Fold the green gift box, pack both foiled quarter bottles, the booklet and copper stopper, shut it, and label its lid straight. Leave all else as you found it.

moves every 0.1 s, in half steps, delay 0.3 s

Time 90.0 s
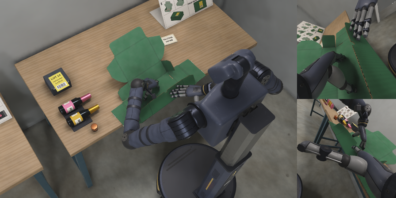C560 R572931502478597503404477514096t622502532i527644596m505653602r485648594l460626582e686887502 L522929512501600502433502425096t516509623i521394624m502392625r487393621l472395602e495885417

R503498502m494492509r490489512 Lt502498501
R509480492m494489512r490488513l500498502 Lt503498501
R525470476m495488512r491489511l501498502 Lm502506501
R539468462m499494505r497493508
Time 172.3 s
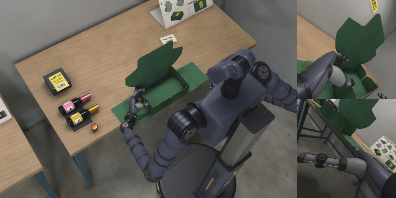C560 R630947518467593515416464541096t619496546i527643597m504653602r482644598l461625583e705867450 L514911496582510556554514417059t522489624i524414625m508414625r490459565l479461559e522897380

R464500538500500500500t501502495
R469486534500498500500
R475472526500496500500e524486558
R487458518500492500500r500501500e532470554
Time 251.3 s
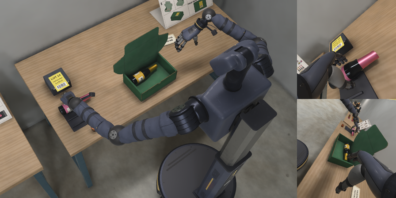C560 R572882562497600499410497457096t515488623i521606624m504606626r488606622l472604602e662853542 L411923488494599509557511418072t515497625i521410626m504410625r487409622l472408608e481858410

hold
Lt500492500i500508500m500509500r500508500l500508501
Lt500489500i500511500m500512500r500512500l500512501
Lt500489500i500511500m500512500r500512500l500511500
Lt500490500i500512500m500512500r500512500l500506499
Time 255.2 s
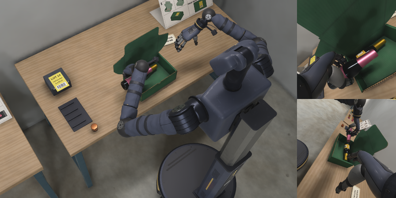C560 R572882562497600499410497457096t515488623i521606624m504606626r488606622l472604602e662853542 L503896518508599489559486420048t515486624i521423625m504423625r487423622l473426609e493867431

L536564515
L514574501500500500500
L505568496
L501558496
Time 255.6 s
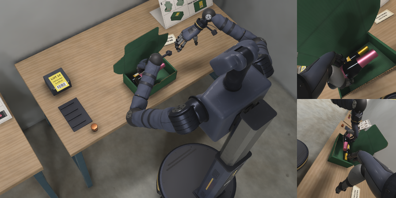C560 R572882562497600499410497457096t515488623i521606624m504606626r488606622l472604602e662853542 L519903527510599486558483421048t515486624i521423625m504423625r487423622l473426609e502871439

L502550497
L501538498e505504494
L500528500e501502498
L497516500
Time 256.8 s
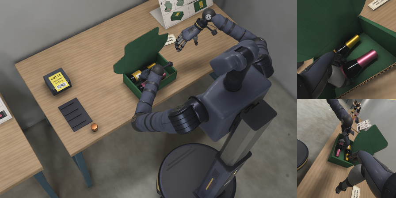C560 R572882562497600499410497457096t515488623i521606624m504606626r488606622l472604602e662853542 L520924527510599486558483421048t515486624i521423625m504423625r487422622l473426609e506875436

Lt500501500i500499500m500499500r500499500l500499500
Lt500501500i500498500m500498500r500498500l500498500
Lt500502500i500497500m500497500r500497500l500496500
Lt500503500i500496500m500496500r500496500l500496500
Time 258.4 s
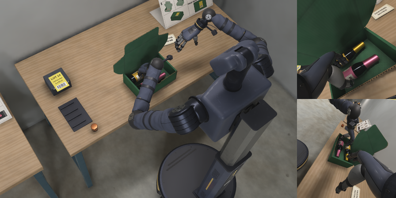C560 R572882562497600499410497457096t515488623i521606624m504606626r488606622l472604602e662853542 L518905526510599487558483421059t515490624i521416626m504416625r487416622l472414609e502871438

hold
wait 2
Ri501500500r500487501l500497502
Ri502500500m501501499r500460494l502476507
Ri502500500r501439467l506444494
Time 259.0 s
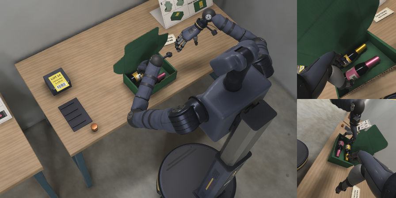C560 R572882562497600499410497457096t515488623i521606624m504606626r488606622l472604602e662853542 L517902526510599487558483421059t515490624i521416626m504416625r487416622l472414609e501870439

Ri502500500m502500500r502450450l507439465
Rm501500500r502476456l504462453
Rr501495479l501491467
Rl500500488
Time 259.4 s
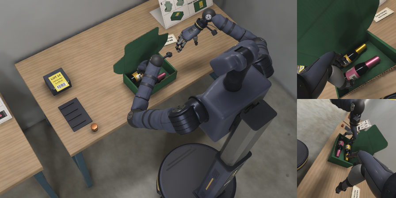C560 R572882562497600499410497457096t515488623i524606624m506606625r489541582l479540584e662853542 L517902526510599487558483421059t515490624i521416626m504416625r487416622l472414609e501870439

Rr500500498
Rr500501496l500501497 L495498484503502502500e486498482
Rl500501497 L491496458506506505500
Rr500500497 L485494431512510507500
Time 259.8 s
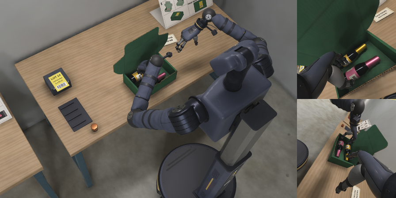C560 R572882562497600499410497457096t515488623i524606624m506606625r490539570l479538563e662853542 L517902526510599487558483421059t515490624i521416626m504416625r487416622l472414609e501870439

L480492410517512510500
Rr500500499 L479492399519514512500
L480492400517514510500
L484492415514512508500
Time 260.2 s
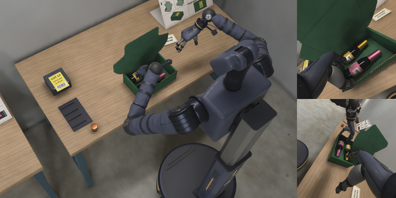C560 R572882562497600499410497457096t515488623i524606624m506606625r490540566l478539560e662853542 L514901513504600495554494416059t515490624i521416626m504416625r487416622l472414609e494871422

L487494438511510506500
L492498464506506505500
L497500488
hold
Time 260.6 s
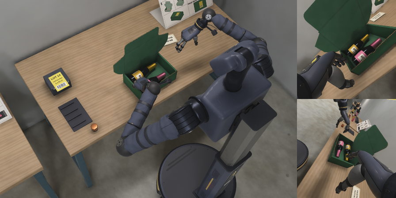C560 R572882562497600499410497457096t515488623i524606624m506606625r490540566l478539560e662853542 L510899494497600507545508411059t515490624i521417626m504416625r487416622l472414609e489866397

L500500500
hold
B506500500
B517500500
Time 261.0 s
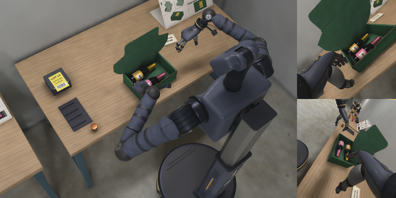C560 R572882562497600499410497457096t515488623i524606624m506606625r490540566l478539560e662853542 L510899493496600508544509411059t515490624i521417626m504416625r487416622l472414609e488865394

B526500501
B525500501
B514500501
hold
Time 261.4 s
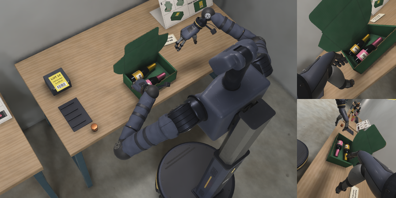C560 R569881566497600499410497458096t515488623i524606624m506606625r490540566l478539560e658853547 L506899497496600508544509411059t515490624i521417626m504416625r487416622l472414609e485865399

hold
hold
hold
hold
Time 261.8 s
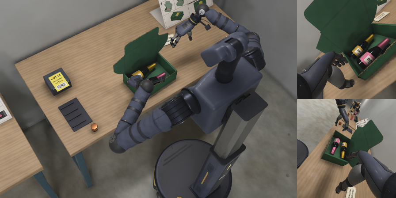C560 R567881569497600499410497457096t515488623i524606624m506606625r490540566l478539560e656853550 L504899500496600508545509411059t515490624i521417626m504416625r487416622l472414609e482865402

hold
hold
hold
hold
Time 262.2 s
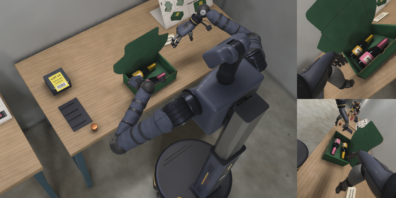C560 R566882570498600498410497457096t515488623i524606624m506606625r490540566l478539560e656853550 L503900501496600508545509411059t515490624i521417626m504416625r487416622l472414609e482865402

R502498511500508500500t500503501i500494501m500496500 L479502492
R505496524500518500500t500504501i500492501m500495500 L456502482
R508492529500526500500t500505501i500493501m500494500 L437500470
R510488533500532500500t500505500i500496500m500494500 L427498464
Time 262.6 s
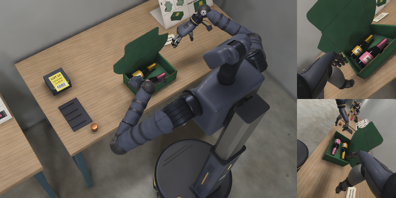C560 R566881571497600499409497460096t515488623i524604625m506606625r490540566l478539560e657853550 L502899500496600508545509411059t515490624i521417626m504416625r487416622l472414609e482864400

R511488538500534500500t500503500i500499500m500499500 L434500468
R510490540500534500500t500508502i500496501m500496501r500500499l501500499 L451500478
R510492540500534500500t500502500i500499500m500499500r500501500l501500500 L476500489
R508494539500534500500t500507501i500497500m500496500r500500499l500500499
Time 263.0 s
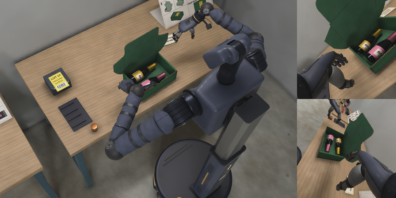C560 R569879578497600499402497481087t515495624i524596625m506599625r490540566l478539560e660852550 L487899493496600508545509411059t515490624i521417626m504416625r487416622l472414609e477854390

R501502536501534498500t500512501i500495501m500494500r500500497l500500498
R493512532501534498500t500498500i500502500m500499500r500500501l500500501
R487520530500534500500m500502500r500500501l500500501
R483528530500534500500i500504499r500500502
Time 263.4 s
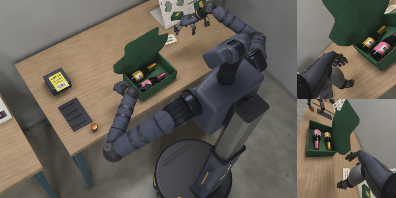C560 R570879587498600500400498508076t515503626i524593626m506595625r490540565l479539559e661851550 L484899492496600508545509411059t515490624i521417626m504416625r487416622l472414609e477851387

R481530528500534500500t500497499
R479530527500534500500
R479530527501534498500
R479528527503534500500
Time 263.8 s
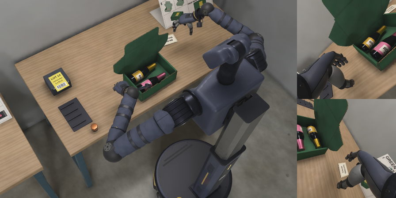C560 R566884594498600500406498534083t515498625i524596626m506597625r490540566l478539560e658854549 L484899492496600508545509411059t515490624i521417626m504416625r487416622l472414609e477851387

R479530527503534500500
R479532527500534500500
R481530528500536500500
R481528528501536498500
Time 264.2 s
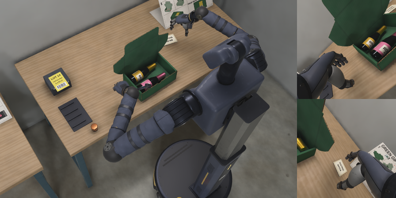C560 R562891600498600501418498557084t515497625i524596625m506597625r490540566l478539560e652858549 L484899492496600508545509411059t515490624i521417626m504416625r487416622l472414609e477851387

R479528527501534498500
R479528527500534500500
R479530527500534500500
R479530527501534498500
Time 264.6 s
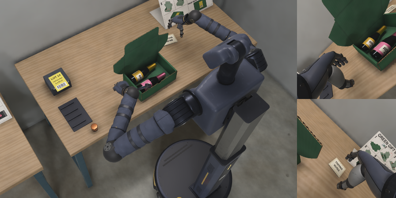C560 R558898606499600500436499577084t515497625i524596625m506597625r490540566l478539560e643862548 L484899492496600508545509411059t515490624i521417626m504416625r487416622l472414609e477851387

R480530530501534498500
R481528528501532498500
R484524521501526498500
R488516516502520501500
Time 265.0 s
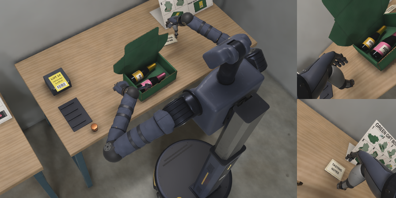C560 R553904613499600500459500591084t515497625i524596625m506597625r490540566l478539560e631864547 L484899492496600508545509411059t515490624i521417626m504416625r487416622l472414609e477851387

hold
R500502503
R500500500
hold
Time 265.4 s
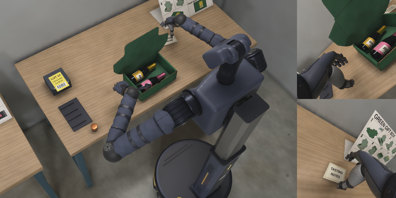C560 R550908616499600501473499596084t515497625i524596625m506597625r490540566l478539560e624864546 L484899492496600508545509411059t515490624i521417626m504416625r487416622l472414609e477851387

hold
R500500500500502500500
R501510498
R502530501
R502548501
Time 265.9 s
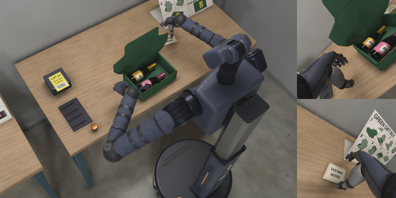C560 R550908616499600501473499596084t515497625i524596625m506597625r490540566l478539560e624864546 L484899492496600508545509411059t515490624i521417626m504416625r487416622l472414609e477851387

R502560501
R502562501
R502560501500502500500
R502548501
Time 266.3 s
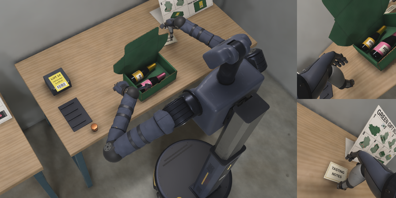C560 R551916616499600501474499596084t515497625i524596625m506597625r490540566l478539560e622866544 L484899492496600508545509411059t515490624i521417626m504416625r487416622l472414609e477851387

R500532500
R501518498
hold
hold
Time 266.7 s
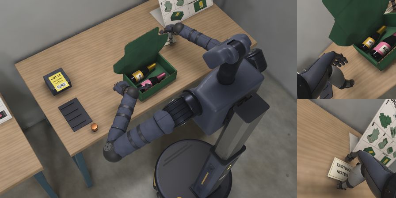C560 R551928617500600500474499597084t515497625i524596625m506597625r490540566l478539560e619867542 L484899492496600508545509411059t515490624i521417626m504416625r487416622l472414609e477851387

Rm500499500
hold
R500502500t500508500i500492500m500491500
Rt500511500i500488500m500488500
Rt500511500i500489500m500488500
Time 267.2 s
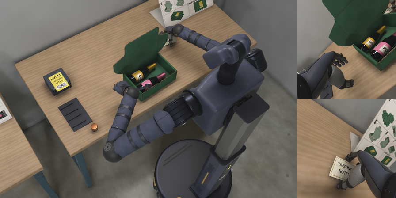C560 R551929617499600501474499597084t515497625i524596625m506597625r490540566l478539560e619867542 L484899492496600508545509411059t515490624i521417626m504416625r487416622l472414609e477851387

Rt500511500i500489500m500488500
Rt500501500i500501500m500499500 L499500502
Rt500505500i500499500m500498500r500500499l501500499
Rt500510501i499498500m500497500r500500497l501500497
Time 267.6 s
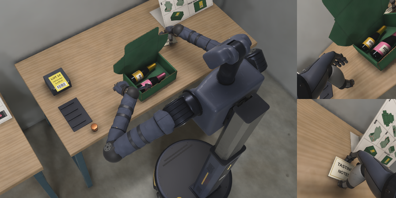C560 R551929617500600501474499597067t515504624i524585626m506587625r490540566l478539560e619867542 L484899492496600508545509411059t515490624i521417626m504416625r487416622l472414609e477851387

Rm500497500
Rt500511500i500496500m500496500r500500497l501500497
Rt500510500r500500497l501501497
hold
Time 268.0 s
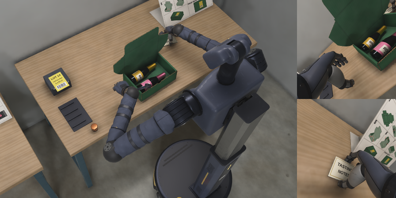C560 R551929617500600501475499597067t515504625i523585626m506587625r490540564l479539557e619867542 L484899492496600508545509411059t515490624i521417626m504416625r487416622l472414609e477851387

Rm500495500r500500497l500500498
Rr500500497l500500498
hold
hold
R500488500r500501498l500501499
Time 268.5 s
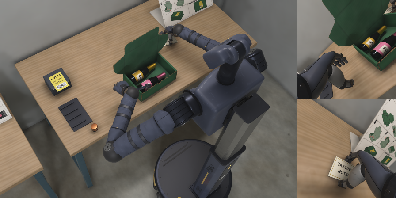C560 R551929617500600501475499597067t515504625i524585626m506587625r490540560l479539554e619867542 L484899492496600508545509411059t515490624i521417626m504416625r487416622l472414609e477851387

R500470500
R499442502
R500422497m500495499r499501499l500501499
R500416490500496500500
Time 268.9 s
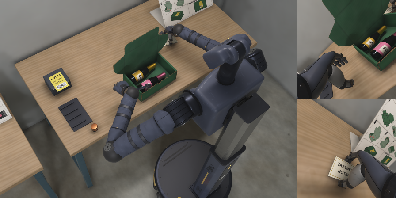C560 R551927617500600501475499597066t515505625i524585626m506587626r490540558l479540552e620867542 L484899492496600508545509411059t515490624i521417626m504416625r487416622l472414609e477851387

R500420480500494500500
R506436459500490500500r500502499
R515456441498486499500
R526478432498486499500e560512490
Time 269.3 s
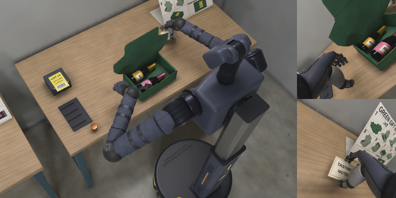C560 R551911615499600501473499596066t515505625i524585626m506587625r490541557l478541551e625866544 L484899492496600508545509411059t515490624i521417626m504416625r487416622l472414609e477851387

R536492429500486500500
R540502425500486500500
R538502423498488499500
R530502425498488499500
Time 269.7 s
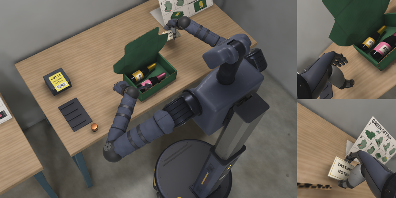C560 R555902602500600502464498593066t515505625i524585626m507587625r490543556l478541551e638868542 L484899492496600508545509411059t515490624i521417626m504416625r487416622l472414609e477851387

R519502422497486500500
R504502418497486500500
R489500419498488499500
R464498422500490500500
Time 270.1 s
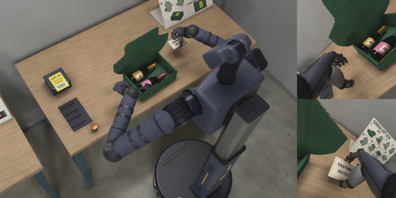C560 R562903585500600502455498589066t515505625i524585626m507587625r490543556l478541551e650871537 L484899492496600508545509411059t515490624i521417626m504416625r487416622l472414609e477851387

R441496425500492500500e453518492
R426492432498492499500
R421490435498494499500
R418490436500494500500
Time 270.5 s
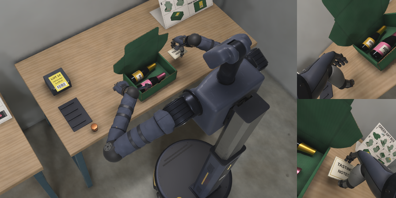C560 R557902567499600501447498585066t515505625i524585626m507587625r490543556l478541551e647875533 L484899492496600508545509411059t515490624i521417626m504416625r487416622l472414609e477851387

R419492434500494500500
R419492434500494500500
R419490434500494500500e419502481
R419490434500494500500e420496480
